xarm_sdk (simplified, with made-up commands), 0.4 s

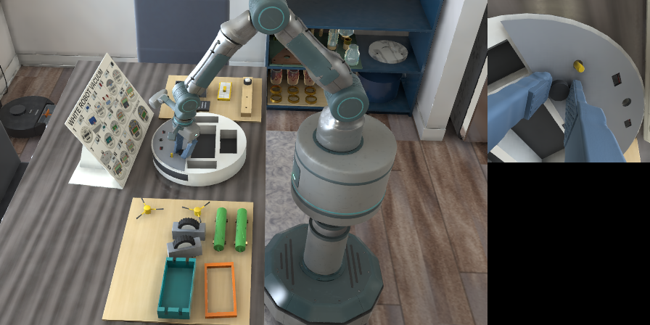R 561 26 839, 16 -13 -98, 75 -62 20, 22. Base. Camera 337 1475 2103, 0 -74 -67, -100 -2 2
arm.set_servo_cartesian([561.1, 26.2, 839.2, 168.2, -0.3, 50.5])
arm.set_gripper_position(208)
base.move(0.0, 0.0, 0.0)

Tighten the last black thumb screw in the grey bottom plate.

arm.set_servo_cartesian([558.6, 25.4, 838.6, 168.2, -0.4, 36.1])
arm.set_gripper_position(350)
base.move(0.0, 0.1, 0.0)
